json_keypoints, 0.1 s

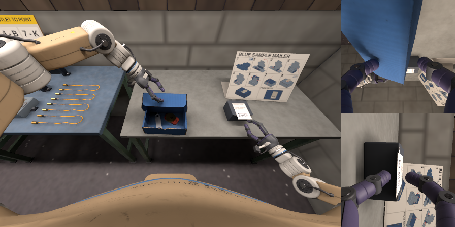R 398 -419 881, 93 34 -13, 13 0 99, 19, tips 0 -18 146, 0 17 147. L 480 40 1022, -4 -61 -79, 100 -4 -2, 52, tips 0 35 146, 0 -34 146. Base. Head 0 54. Camera 91 -2 1411, 58 0 -81, 0 -100 0
{"right": {"points": [286.1, -459.8, 896.1, 395.2, -418.8, 861.6, 400.5, -418.9, 900.5], "thumb": [0.0, -18.4, 145.9], "index": [0.0, 17.4, 146.6]}, "left": {"points": [484.3, 113.6, 1116.9, 515.4, 38.8, 1021.4, 443.8, 41.4, 1022.9], "thumb": [0.0, 34.6, 145.9], "index": [0.0, -33.6, 146.3]}, "base": [0.0, 0.0, 0.000], "head": [-0.001, 0.948]}

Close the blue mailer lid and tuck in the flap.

{"right": {"points": [286.2, -459.4, 896.1, 395.4, -418.5, 861.6, 400.7, -418.6, 900.7], "thumb": [0.0, -18.6, 145.9], "index": [0.0, 17.5, 146.3]}, "left": {"points": [460.5, 114.6, 1096.8, 494.5, 40.0, 1002.0, 421.8, 42.6, 1001.7], "thumb": [0.0, 34.5, 145.7], "index": [0.0, -34.1, 146.5]}}
